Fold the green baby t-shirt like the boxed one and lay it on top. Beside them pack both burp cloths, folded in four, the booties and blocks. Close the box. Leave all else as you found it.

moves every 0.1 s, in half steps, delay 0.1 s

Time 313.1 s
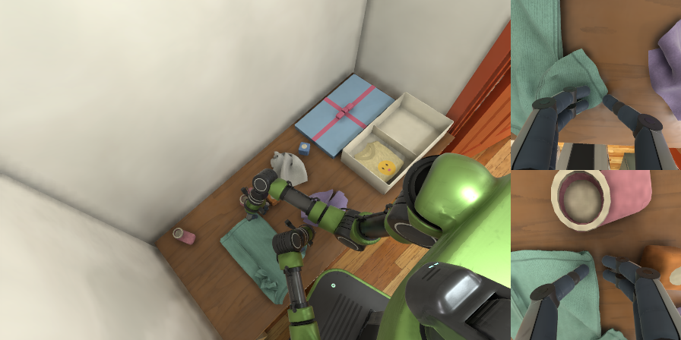C563 R456810348499600500575501567018t500482646i512517647m488517647e541751310 L500810315500600500577500564018t500518645i512483647m488483647e499754218

R501506498 L501502498
R501506498 L501504498
Rt500499500
hold
hold
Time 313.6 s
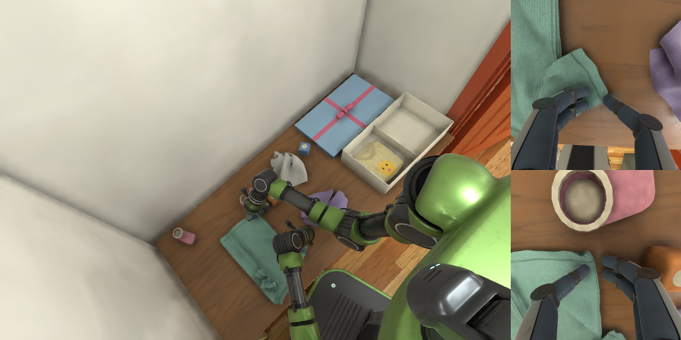C563 R456811347499600500575501567017t500483645i512517647m488517647e541751310 L500811315500600500577500564018t500518645i512483647m488483647e499754218

Rt500504501i500495500m500495500 L498502499t500496500i500505500m500505500
Rt500503501 L500504497
Rt500504501i500494500m500494500 Lt500496500i500505500m500505500
Rt500505500i500494500m500494500 L501504498t500496500i500505500m500505500
Rt500505500i500494500m500494500 L501504498t500496500i500505500m500505500
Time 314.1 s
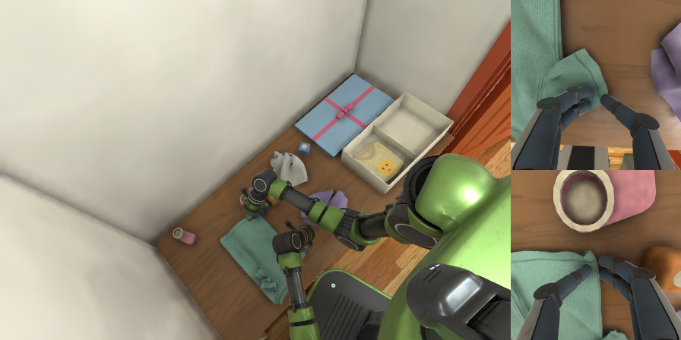C563 R455811347498600500575501567008t500486646i512512647m488511647e540751310 L500811314500600500577500564009t500514645i512488646m488488646e499754218

Rt500505500i500494500m500494500 L501506498t500495500i500505500m500505500
Rt500505500i500494499m500494499 Lt500495500i500505500m500505500
R504506498t500504500i500494499m500494499 L501504498t500495500i500504500m500504500
Ri500494500m500494500 Lt500495500i500504500m500504500
Rt500504498i500496498m500496498 Lt500495500i500504501m500504501
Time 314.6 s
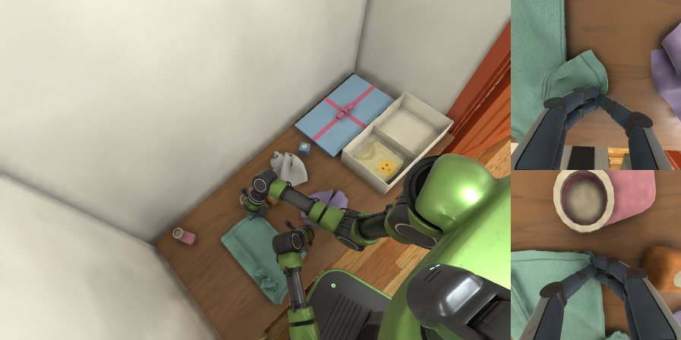C563 R455811347498600500575501567000t500493645i512505647m488504647e540751310 L500811314500600500577500564000t500508646i512496646m488494646e499754218

Rt500513494i500489495m500490495 L501506498t500494500
Rt500521489i500483491m500484491 Lt500495499i500501500m500503500
R503506500t500523487i500481490m500483491 L501506498t500488494i500508496m500508496
Lt500480488i500515492m500515492
R501506498t500518489i500484491 Lt500474484i500519489m500520489
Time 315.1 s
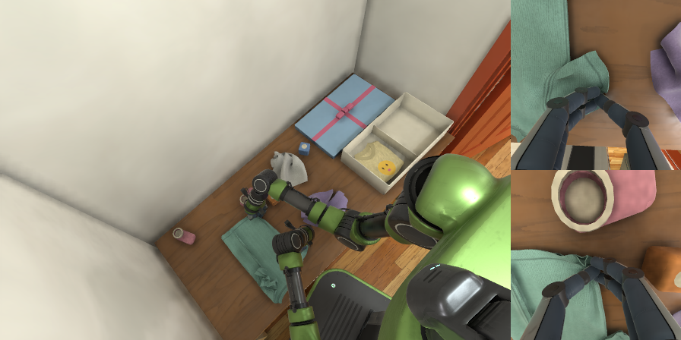C563 R456811347499600500575501567000t500497643i512501646m488501646e540751310 L500811314500600500577500564000t500505646i512498646m488496647e499754218

Lt500477486i500518490m500518491
Li500518491
hold
R500504497 L500504497
L500506497
R499506494
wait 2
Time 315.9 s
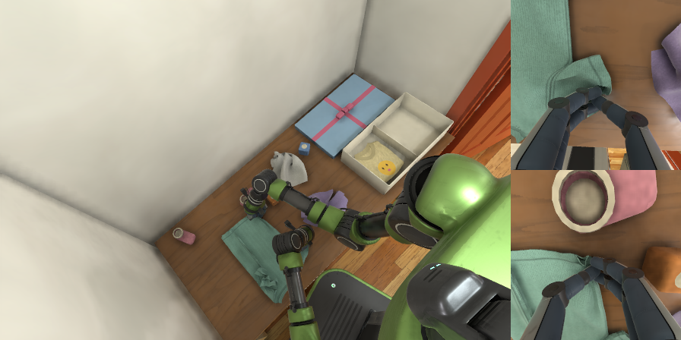C563 R455811347499600500575501567000t500498643i512501646m488501645e540751310 L500811314500600500577500564000t500502644i512499646m488499645e499754218

hold
L501504496
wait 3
R502500497502500497500 L499496494502502497500
R501494496505500494500 L498484493505502494500
R496486495508500489500 L493468490507500490500
R493478492512500487500 L489456484511500488500
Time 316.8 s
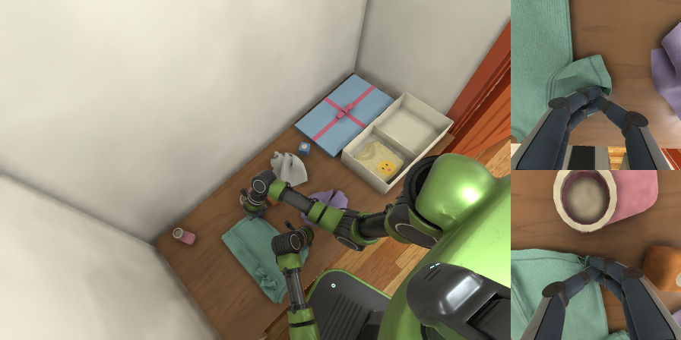C563 R455811347500600501575499567000t500498643i512501646m488501646e540751310 L500810314502600502577498564000t500502644i512500646m488499646e499754217

R493474490514500485500 L484450478514500485500
R490472487514500485500 L481452476514500485500
R486474485512500487500 L476456472514500485500
R485478486512500487500 L474464471512500487500
R490486490 L480476477t500503501i500496501m500497501
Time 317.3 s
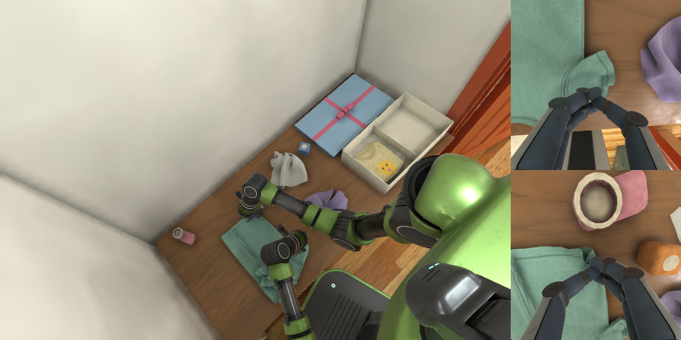C563 R453806345511599510574485566000t500498643i512501646m488500645e536750310 L496801310512599511576484563000t500502644i512500646m488499646e499755210

L490488487504500495500
hold
R501498498 Lt500494497i500504498m500504498
Lt500495498i500503498m500503498
Lt500498499i500501499m500501499
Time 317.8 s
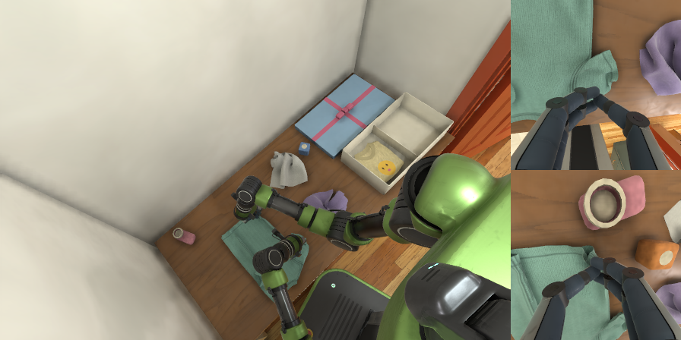C563 R452805344515598513573480565000t500498643i512501646m488500645e534750309 L494798308516598514575479562000t500504645i512497646m488497646e500755207

Lt500499500
Li500501500m500501500
hold
Li500501500m500501500
Lt500499500
Lt500500499i500500499m500500499
Lt500500499i500500499m500500499
hold
Lt500498500i500502500m500502500
Lt500498500
L504504501498500503500t500501500i500498500m500499500
L509510504495500506500t500508500i500492500m500492500
L514518508489500512500t500513500i500487500m500487500
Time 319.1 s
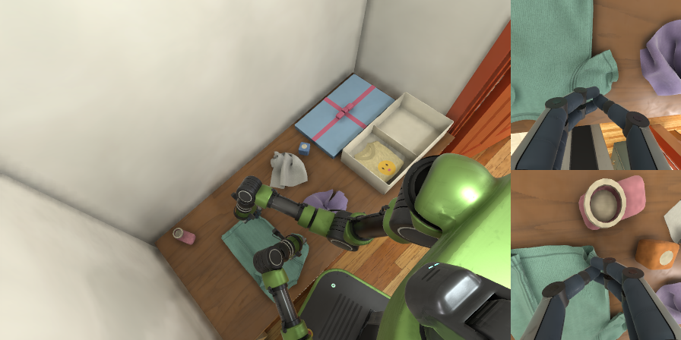C563 R452805344515598513573480565000t500498643i512501646m488500645e534750309 L494798308515598513576480562000t500505645i512496646m488496646e500755208

L519526512486500515500t500512501
L519532512485500516500
L517534510486500515500
L512534507489500512500
L509530504493500510500
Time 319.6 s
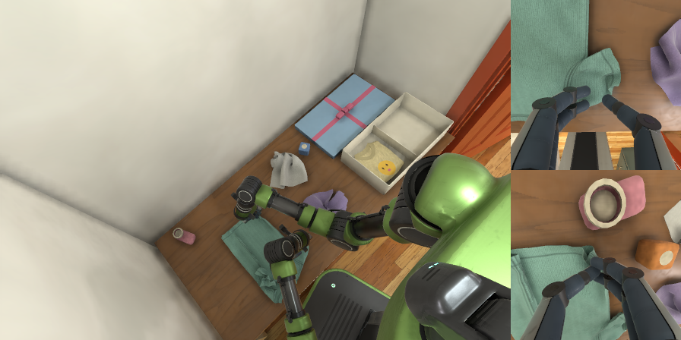C563 R452805344515598513573480565000t500498643i512501646m488500645e534750309 L497804310505600504577494564017t500518646i512484646m488484646e499755212

L506526502495500506500
L504520501496500505500
hold
L503506500
hold
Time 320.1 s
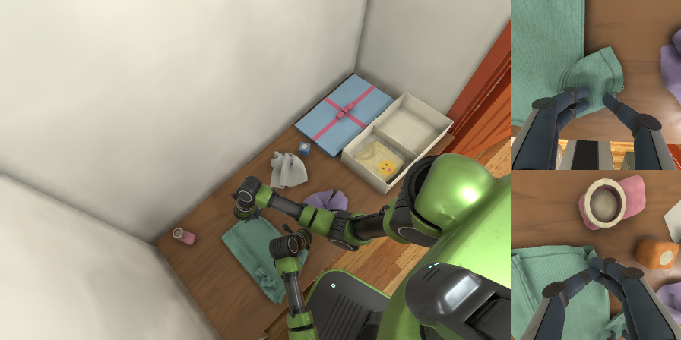C563 R452805344515598513573480565000t500498643i512501646m488500645e534750309 L498809311500600500577500564017t500518646i512483646m488483646e499754214

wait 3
L501500498
L501502498
L501504498
L501506498
L501506498
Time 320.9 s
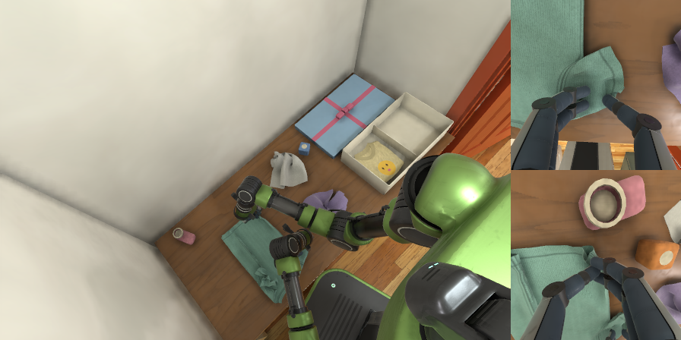C563 R452805344515598513573480565000t500498643i512501646m488500645e534750309 L498810311500600500577500564017t500518646i512483646m488483646e499754214

L501506498
L501506498
L500506497
L500506497
hold
Li500499501m500499501
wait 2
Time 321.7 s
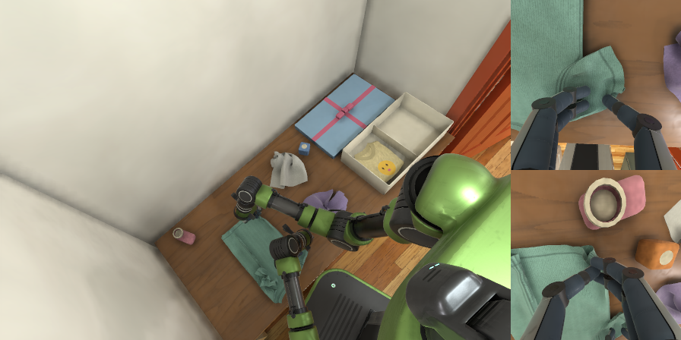C563 R452805344515598513573480565000t500498643i512501646m488500645e534750310 L498811311501600500577499564017t500518645i512484646m488484646e499754214

Lt500495500i500504500m500505500
L498506496i500505500
L496504495t500495500m500505500
L496504492t500495500i500505500m500505500
L494504491t500495500i500504500m500504500
L494506491t500495500i500504500m500505500
